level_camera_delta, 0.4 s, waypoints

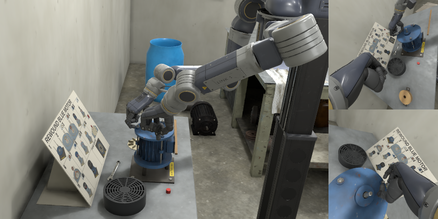R -67 707 1314, -4 100 -2, -84 -4 -54, 9, tips 17 30 107, 18 64 108, 6 43 74, -10 40 66, -22 39 59. L 13 574 1014, 0 100 0, 69 1 -72, 0, tips 21 -44 80, 17 -48 125, 6 -44 74, -10 -40 66, -22 -39 59. Base. Camera 898, 2 43 90, 100 -5 0

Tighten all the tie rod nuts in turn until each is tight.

R500500500500500500492t501505500i501493500m500500500r500500500l500500500 L500500500t500500500i500500500m500500500r500500501l500500501 B500500500
